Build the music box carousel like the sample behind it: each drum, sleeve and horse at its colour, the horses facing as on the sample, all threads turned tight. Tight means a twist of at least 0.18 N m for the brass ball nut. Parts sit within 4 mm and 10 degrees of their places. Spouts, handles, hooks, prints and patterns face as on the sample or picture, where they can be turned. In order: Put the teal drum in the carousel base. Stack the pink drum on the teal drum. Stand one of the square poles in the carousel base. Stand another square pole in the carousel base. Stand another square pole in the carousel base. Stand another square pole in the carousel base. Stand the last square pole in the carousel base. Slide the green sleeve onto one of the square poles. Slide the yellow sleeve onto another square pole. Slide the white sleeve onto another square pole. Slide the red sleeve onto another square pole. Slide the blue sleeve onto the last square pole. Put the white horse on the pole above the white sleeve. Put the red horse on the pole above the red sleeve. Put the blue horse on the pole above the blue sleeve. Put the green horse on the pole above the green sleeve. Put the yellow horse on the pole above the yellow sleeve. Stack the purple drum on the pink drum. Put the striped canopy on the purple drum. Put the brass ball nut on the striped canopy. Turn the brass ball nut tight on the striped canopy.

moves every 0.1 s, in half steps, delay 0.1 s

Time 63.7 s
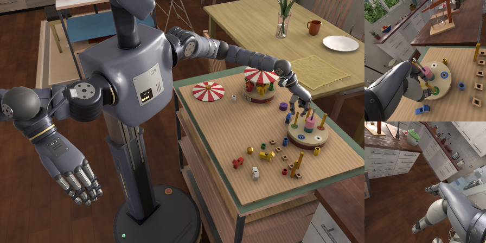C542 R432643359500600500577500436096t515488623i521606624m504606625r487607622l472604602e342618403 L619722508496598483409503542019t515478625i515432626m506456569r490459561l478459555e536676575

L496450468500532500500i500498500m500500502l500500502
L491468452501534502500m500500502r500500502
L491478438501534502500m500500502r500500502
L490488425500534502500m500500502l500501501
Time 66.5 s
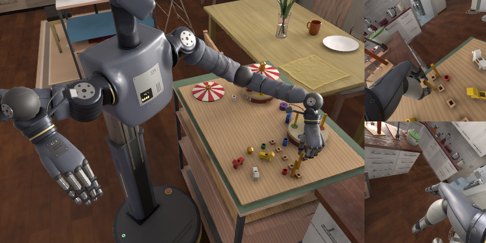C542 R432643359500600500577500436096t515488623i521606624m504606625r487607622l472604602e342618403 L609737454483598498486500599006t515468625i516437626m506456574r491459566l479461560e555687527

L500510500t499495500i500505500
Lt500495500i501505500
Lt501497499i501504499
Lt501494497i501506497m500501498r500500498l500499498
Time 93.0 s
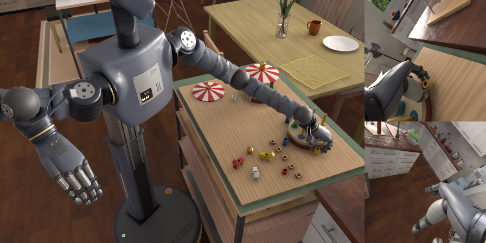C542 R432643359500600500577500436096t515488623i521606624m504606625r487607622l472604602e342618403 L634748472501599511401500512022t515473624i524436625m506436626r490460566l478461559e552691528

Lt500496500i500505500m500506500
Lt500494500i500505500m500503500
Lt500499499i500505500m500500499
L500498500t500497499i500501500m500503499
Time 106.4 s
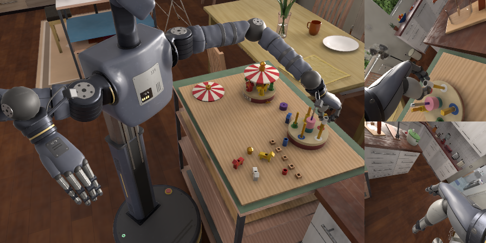C542 R432643359500600500577500436096t515488623i521606624m504606625r487607622l472604602e342618403 L639716487501599511401500512014t514468624i524439625m506439625r490457556l478458551e567641545

L500504502497500497500
L497508503495500497500
L497510503495500497500
L500510502
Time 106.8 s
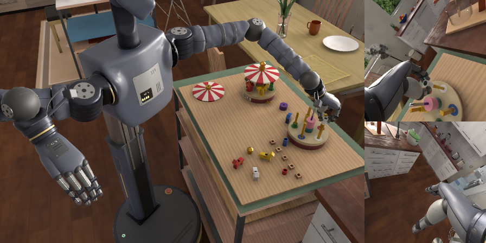C542 R432643359500600500577500436096t515488623i521606624m504606625r487607622l472604602e342618402 L639717487503600508401502512014t514468624i524439625m506439625r490457556l478458551e566642547

L500512500
L500510500
L500506500
hold
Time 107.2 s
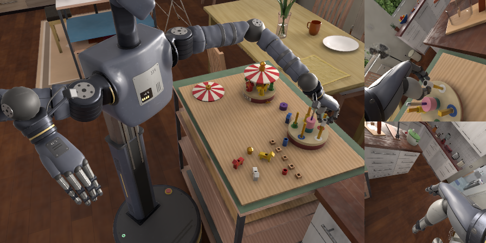C542 R432643359500600500577500436096t515488623i521606624m504606625r487607622l472604602e342618402 L639719487504600507401503512014t514468624i524439625m506439625r490457556l478458551e566643547

hold
hold
L500516500
L500536500
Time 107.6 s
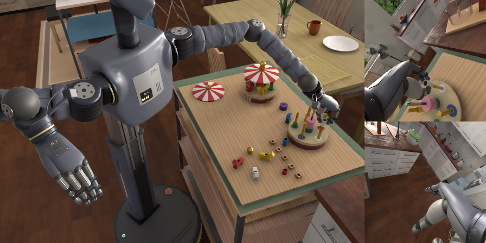C542 R432643359500600500577500436096t515488623i521606624m504606625r487607622l472604602e342618403 L639720487504600507401503512014t514468624i524439625m506439625r490457556l478458551e566643547

L500556500
L500566500500500498500
L500562500e506520477
L498550500
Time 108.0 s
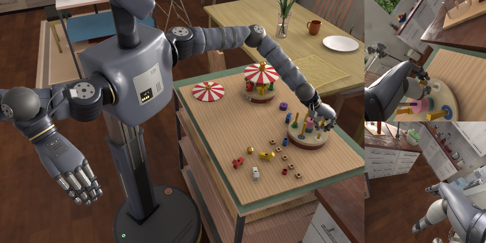C542 R432643359500600500577500436096t515488623i521606624m504606625r487607622l472604602e342618403 L639734487504600508401503512014t514468624i524439625m506439625r490457556l478458551e567648542

L500534500
L500524500
L500510500
Lt502492498
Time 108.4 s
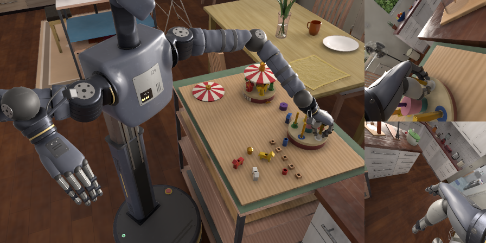C542 R432643359500600500577500436096t515488623i521606624m504606625r487607622l472604602e342619402 L639740487505600508401504512014t514468624i524439625m506439625r490457556l478458551e568651540

hold
L500500500500500502500
hold
hold
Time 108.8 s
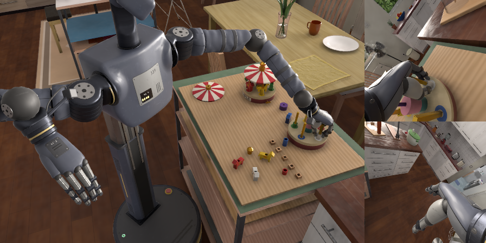C542 R432643359500600500577500436096t515488623i521606624m504606625r487607622l472604602e342618402 L639740487504600507401503512014t515468624i524439625m506439625r490457556l478458551e568651540

Lt500494499m500503499
L500498500t500498500i500501500m500501500
Lt500501500i500499500m500499500
L500494500t500502500i500498500m500498500
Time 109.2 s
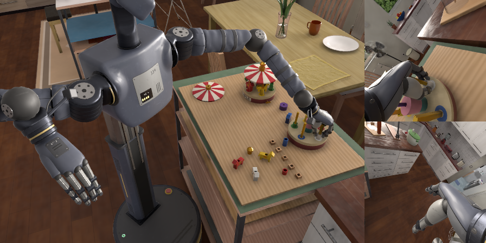C542 R432643359500600500577500436096t515488623i521606624m504606625r487607622l472604602e342619402 L639739487504600507401503512015t515469625i524439625m506439625r490457556l478458551e568651540

L500480500t500503500i500496500m500497500
L500462500t500504500i500495500m500496500
L500440502500502500500t500511499i500489500m500489500r500502504l501502502
L498426500498508500500m500490500r500501503l501503503
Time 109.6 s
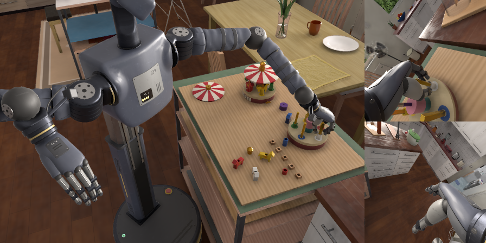C542 R432643359500600500577500436096t515488623i521606624m504606625r487607622l472604602e342618402 L639731487504600507401503513028t515475625i524431625m506432625r490458557l478459551e567647543

L491434496496518501500t500507500m500493500r500502506l500501504
L484452488493530502500r500500504l500501503
L476466480491536504500r500500504e488480532
L468476471491536504500r500500502l501500502
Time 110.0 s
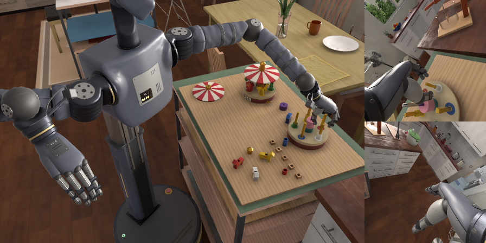C542 R432643359500600500577500436096t515488623i521606624m504606625r487607622l472604602e342619402 L636720484504600502405503532041t515482625i524426625m506425625r490459563l478461556e565643551

L459488465493534504500r500500502l501500502
L454496460492534506500r500500502
L448504454492536506500l500500502
L442510451492536506500r500501501
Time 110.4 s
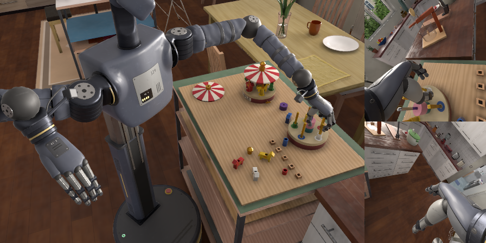C542 R432643359500600500577500436096t515488623i521606624m504606625r487607622l472604602e342619402 L627718477500600496415502553041t515482625i524426625m506425625r490459565l479461558e564642553

L441518448492536508500r500501501
L439526446494536509500e509504480
L439532446494536507500
L441534446494536507500
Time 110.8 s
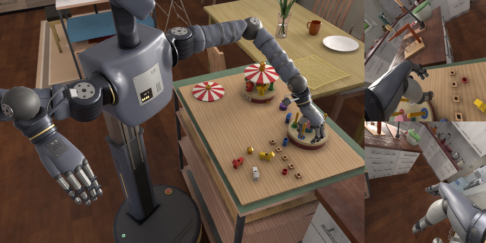C542 R432643359500600500577500436096t515488623i521606624m504606625r487607622l472604602e342618402 L614723465493599492433501574041t515482625i524426625m506425625r490460566l478461559e564643551

L442542451496536509500
L448546454496536509500
L455548458496536509500
L460550463496536509500
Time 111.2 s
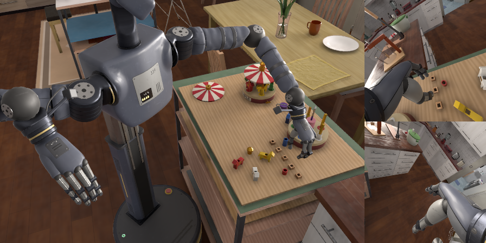C542 R432643359500600500577500436096t515488623i521606624m504606625r487607622l472604602e342618403 L601732454485598492455500589041t515482625i524426625m506425625r490460566l478461559e567648545

L468554471498536510500
L478554480498534508500
L489542487499526506500
L493528494499518504500
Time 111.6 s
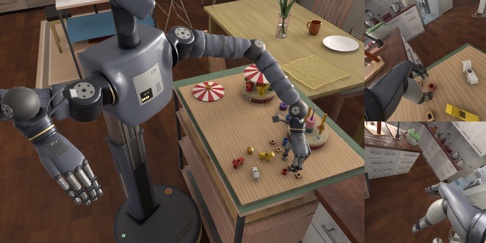C542 R432643359500600500577500436096t515488623i521606624m504606625r487607622l472604602e342618402 L595743449476597495479500598041t515482625i524426625m506425625r490460566l478461559e567660536

L498514500500510502500
hold
L500500500
hold
Lt500495500i500503500m500504500
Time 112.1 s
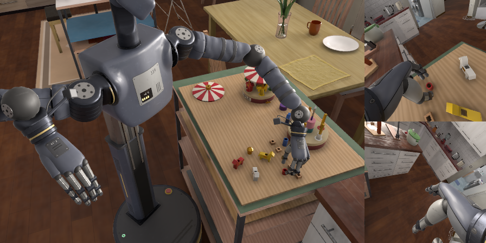C542 R432643359500600500577500436096t515488623i521606624m504606625r487607622l472604602e342618403 L594746448474597496485500599041t515482625i524426625m506425625r490460566l478461559e566664532

L500506500t500494500i500504500m500505500
L500514500t500494500m500505500
L500520500t500495500i500504500m500505500
L500522500t500495500m500505500
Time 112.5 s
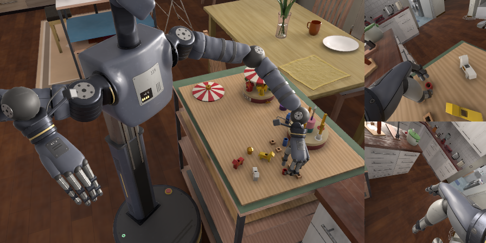C542 R432643359500600500577500436096t515488623i521606624m504606625r487607622l472604602e342618403 L594748448474597496485500599031t515476625i524429625m506431625r490460566l478461559e566665532

L500518500t500495500i500503501m500505500
L500512500t500495500i500503501m500505500e500502494
L500508500t500495500i500505500m500505500e501500496
Lt500495500i500507500m500505500e500500498
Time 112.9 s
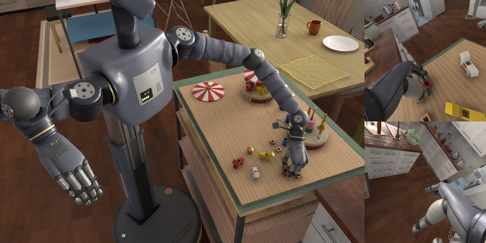C542 R432643359500600500577500436096t515488623i521606624m504606625r487607622l472604602e342618402 L594752448474597496485500599018t515469625i524435626m506438625r490460566l478461559e566667530

Lt500497500i500506500m500502500
Li500502500
Lt500493498i499502499m500503499r500500499
Lt501489496i499504498m500505498r500500497l501499498
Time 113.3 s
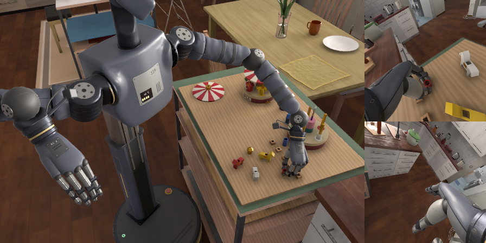C542 R432643359500600500577500436096t515488623i521606624m504606625r487607622l472604602e342618402 L594752448475597496485500599015t515469625i524438626m506439626r490460566l478461559e566667530

L500498500t501487496i499506498m499506498
L501488502498496500500m499506497r500500497l501499497
L504474507498488500500r500500497
L518452519500478500500r500500497l500500498
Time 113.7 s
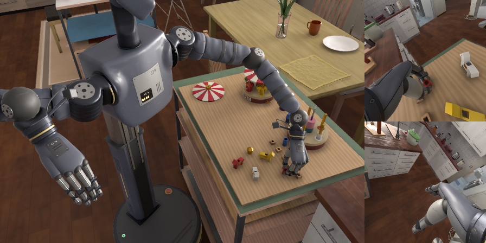C542 R432643359500600500577500436096t515488623i521606624m504606625r487607622l472604602e342618402 L594750448475597495483500599013t515467624i524438626m506440625r490460562l479460556e566667531

L531436534500470500500r500500497l500500498
L542426546500468500500
L549426553500470502500i499506498r500499497l500499498e498446551
L554426557500474502500
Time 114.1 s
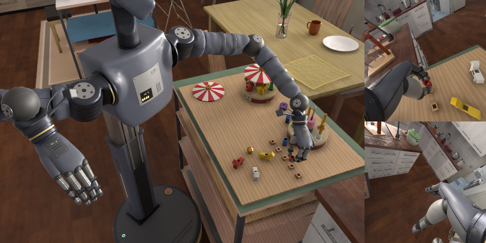C542 R432643359500600500577500436096t515488623i521606624m504606625r487607622l472604602e342618402 L602736456477597490462500593013t515467624i524438626m506440625r490460559l479460554e566657541

L555430559500476500500
L557434562502476500500r500499498l500499498
L557436562502478500500
L559438562500478500500
